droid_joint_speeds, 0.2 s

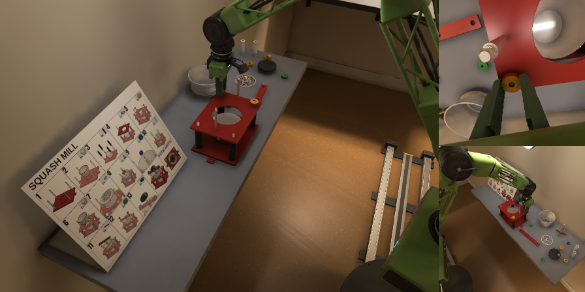R joints -7 35 95 0 50 166, 869 101 117, 0 0 -100, -36 93 0, 25. Torso joints 549. Base. Camera 247 839 855, 45 -53 -72, -75 -66 1

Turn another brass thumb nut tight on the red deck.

[0.00, 0.00, 0.00, 0.00, 0.00, -0.45, 0.66, 0.000, 0.000, 0.000, 0.00]
